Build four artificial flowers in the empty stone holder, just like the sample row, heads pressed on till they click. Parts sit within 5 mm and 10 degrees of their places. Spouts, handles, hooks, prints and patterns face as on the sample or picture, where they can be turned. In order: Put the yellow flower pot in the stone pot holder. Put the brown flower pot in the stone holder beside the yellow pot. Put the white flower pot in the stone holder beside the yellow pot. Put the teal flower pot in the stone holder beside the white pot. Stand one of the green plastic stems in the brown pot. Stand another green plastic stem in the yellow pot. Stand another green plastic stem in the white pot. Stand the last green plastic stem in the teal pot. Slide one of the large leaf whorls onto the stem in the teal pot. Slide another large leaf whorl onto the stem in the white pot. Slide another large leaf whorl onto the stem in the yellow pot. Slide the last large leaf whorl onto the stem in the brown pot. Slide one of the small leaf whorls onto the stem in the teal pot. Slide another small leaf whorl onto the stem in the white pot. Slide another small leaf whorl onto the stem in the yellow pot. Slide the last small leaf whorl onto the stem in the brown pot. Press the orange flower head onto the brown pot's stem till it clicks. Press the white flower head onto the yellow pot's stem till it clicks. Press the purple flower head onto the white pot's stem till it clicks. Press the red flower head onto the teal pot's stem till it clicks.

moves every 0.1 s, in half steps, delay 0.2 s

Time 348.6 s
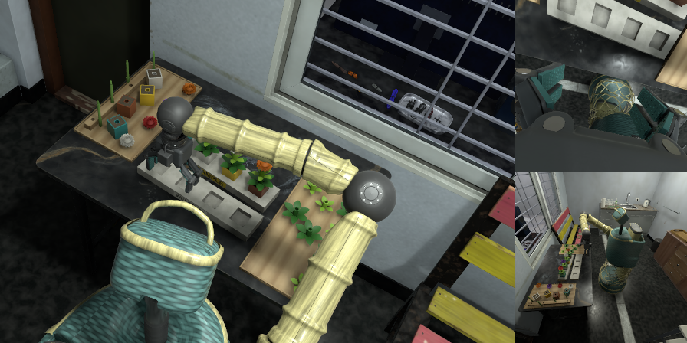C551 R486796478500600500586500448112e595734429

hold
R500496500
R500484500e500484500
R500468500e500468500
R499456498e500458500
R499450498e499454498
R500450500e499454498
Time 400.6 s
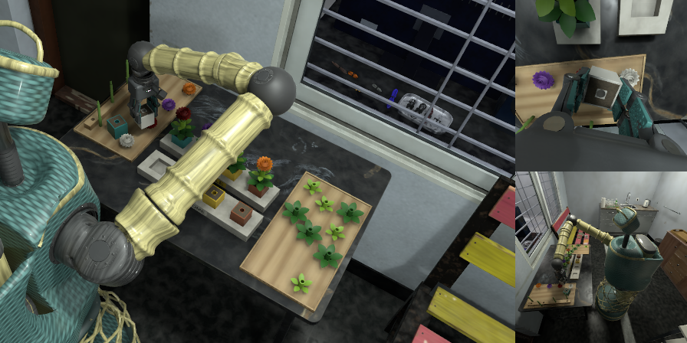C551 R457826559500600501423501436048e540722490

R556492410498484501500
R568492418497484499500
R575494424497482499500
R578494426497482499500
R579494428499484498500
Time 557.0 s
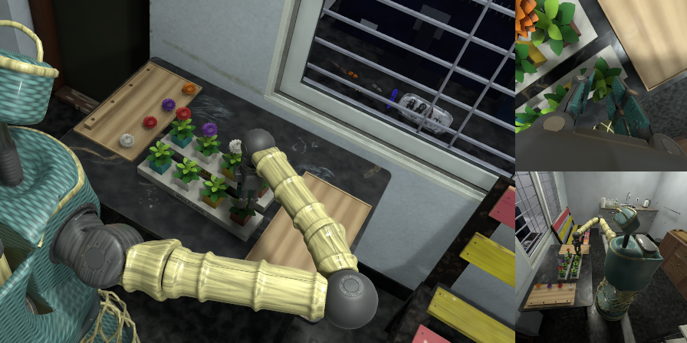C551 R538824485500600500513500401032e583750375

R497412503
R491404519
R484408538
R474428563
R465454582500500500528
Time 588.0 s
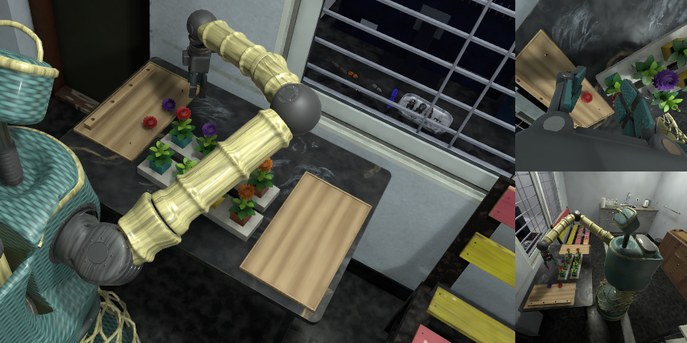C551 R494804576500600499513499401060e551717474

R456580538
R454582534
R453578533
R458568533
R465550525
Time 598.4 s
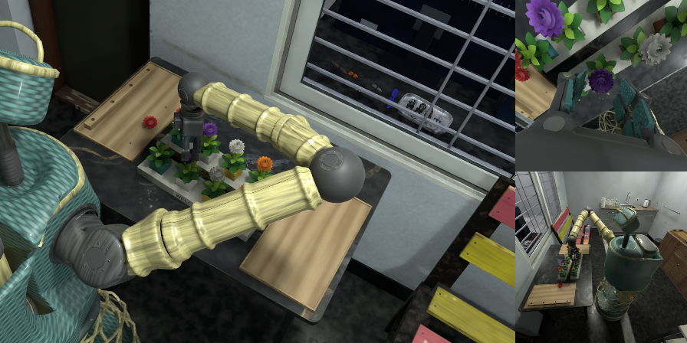C551 R495807513499600500513500401052e572716427

hold
hold
R500500500
R501504502
R500510500
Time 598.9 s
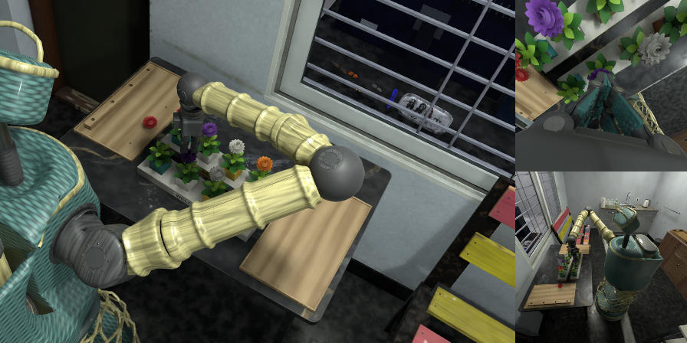C551 R495807513500600500513500401000e571715427

R498514501
R498512501
R500506500
hold
R500506500
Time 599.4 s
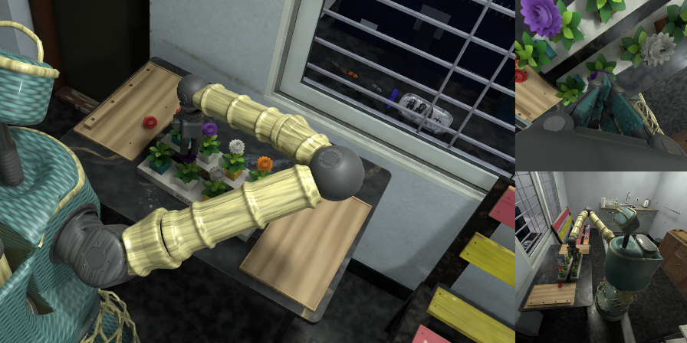C551 R495809513500600500513500401000e572716428

hold
hold
R500514500
R500522500
R500530500
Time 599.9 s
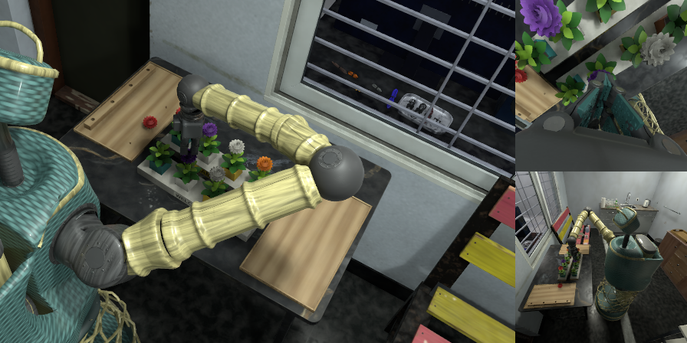C551 R495809513500600500513500401000e572716428

R500536500
R502538499
hold
hold
R502522499
R502504499
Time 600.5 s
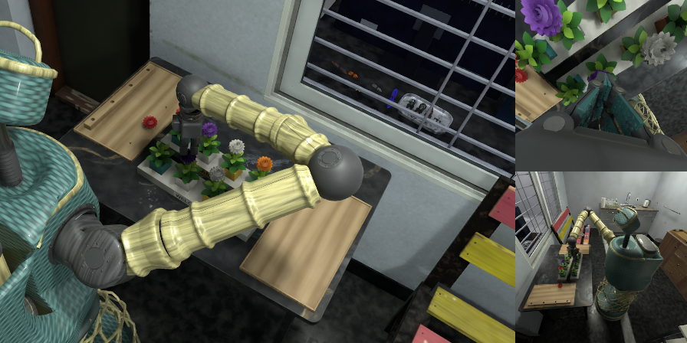C551 R494809513501600500513500401000e572716429

R501474502e502498490
R498444505
R486444517
R475468536500500500540
R464498561500500500540
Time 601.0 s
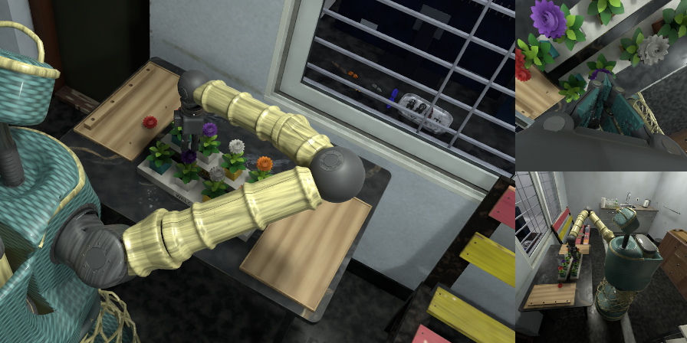C551 R495803514500600500513500401000e571715427

R456518576500500500540
R450522583500500500540
R449522585501500502519
R449524585
R449524585
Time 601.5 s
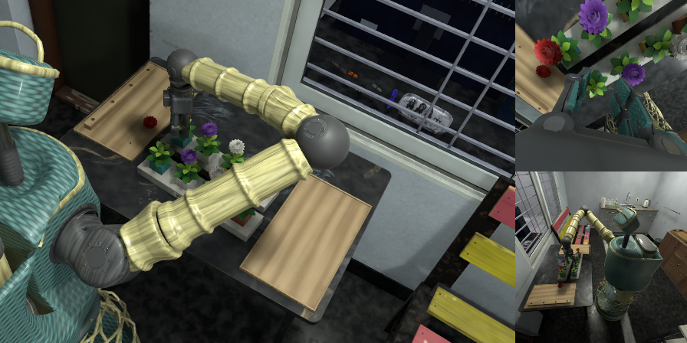C551 R485802530500600499513499401053e563710446

R450522583
R451524580
R457534570
R464546561
R468562554
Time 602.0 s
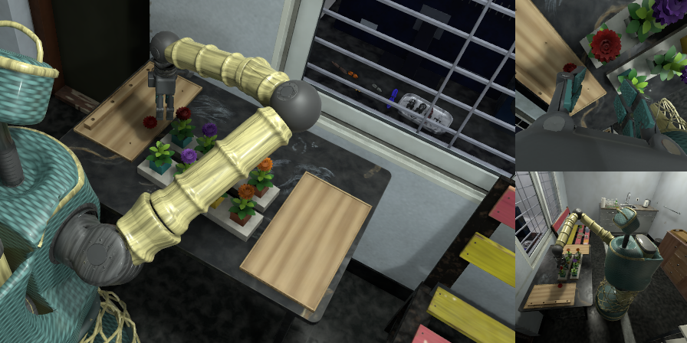C551 R472808553500600499513499401060e550712471

R470576549
R475582542
R479578536
R485560525
R490540516
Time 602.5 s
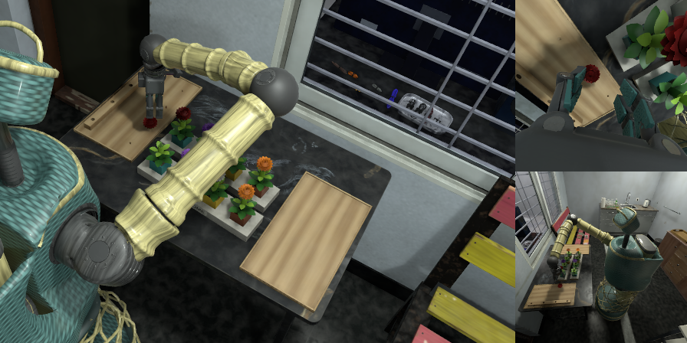C551 R463826568500600499513499401060e540722489

R497518508
hold
hold
hold
hold
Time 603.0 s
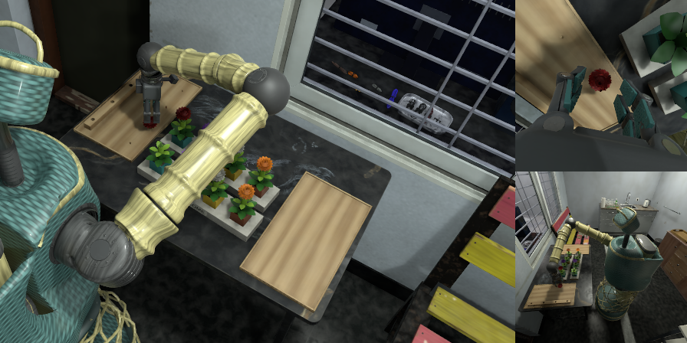C551 R461835572500600500513500401060e538727495

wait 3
R498512501
R496524502
R496530502
R496530502
R498528501
R498528501
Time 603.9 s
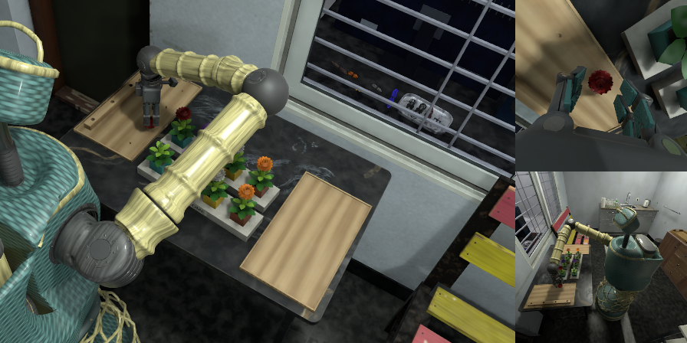C551 R460840573500600500513500401060e537730497

R499528498
R499524498
R500514500
hold
hold
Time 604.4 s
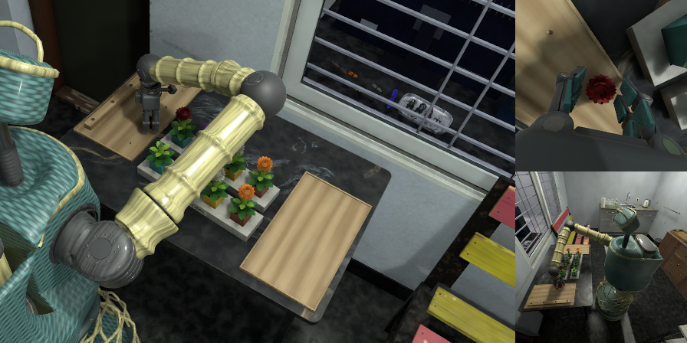C551 R460847572500600500513500401060e537733499

R499498498500500500476
hold
hold
hold
hold
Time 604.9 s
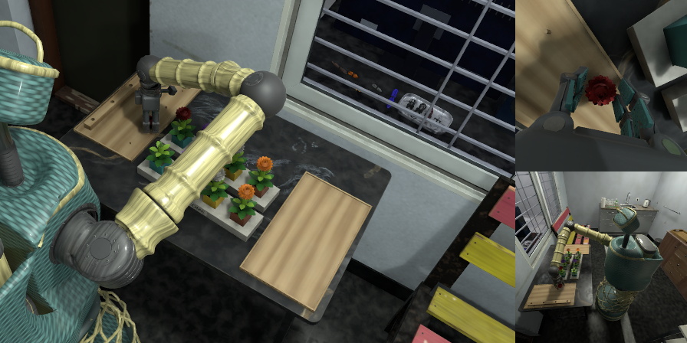C551 R460848572500600500513500401045e537734499

R500500500500500500496
hold
hold
R500486500500500500495
R500466500
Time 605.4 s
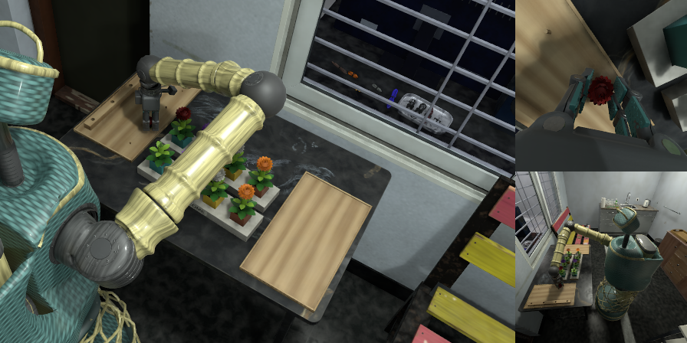C551 R460848572500600500513500401036e537734499

R499440498
R502422495
R507410486500500500496
R512408473499500498508
R520414458
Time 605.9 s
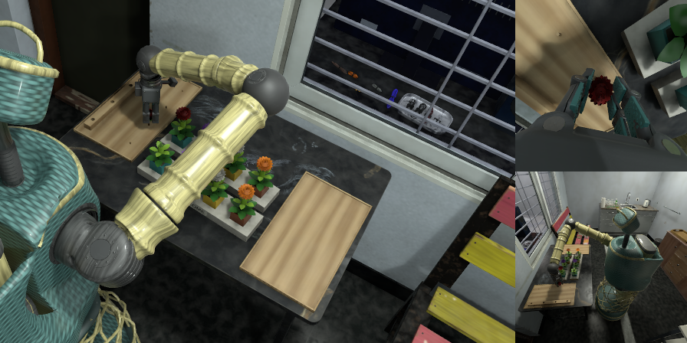C551 R460836572500600500513500401034e538727495

R527424444
R534440431
R537452423
R539462418
R540470415
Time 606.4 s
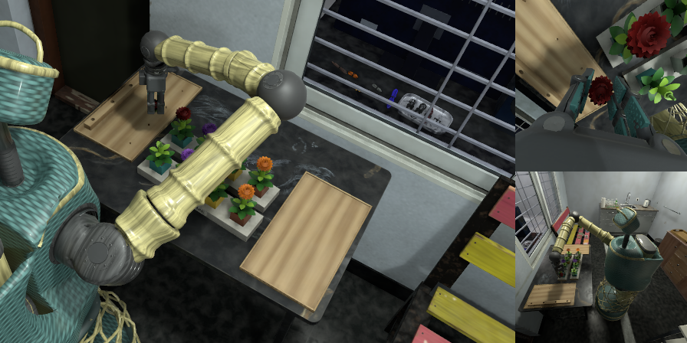C551 R467814559500600501513501401034e546714479

R538478416
R537484422
R528494441
R518504463
R508506483
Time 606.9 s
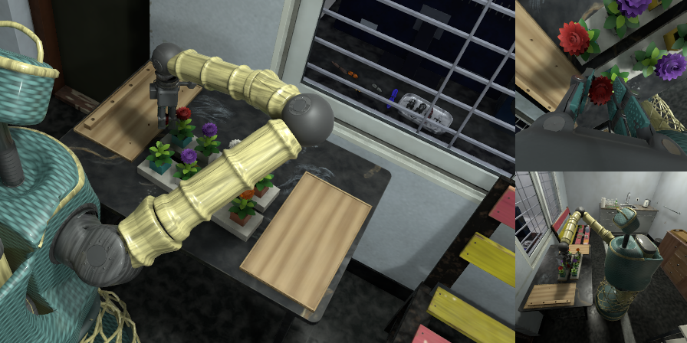C551 R477806536500600501513501401034e558710456

hold
hold
R500500500
hold
hold
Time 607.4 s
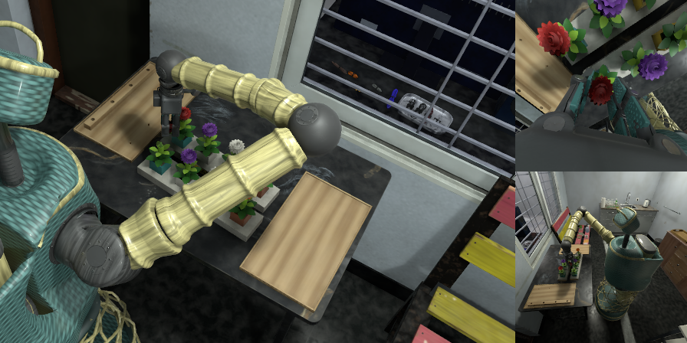C551 R479806531500600500513500401034e560710452

hold
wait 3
R487502491
R475504483
R469506481
R472510482
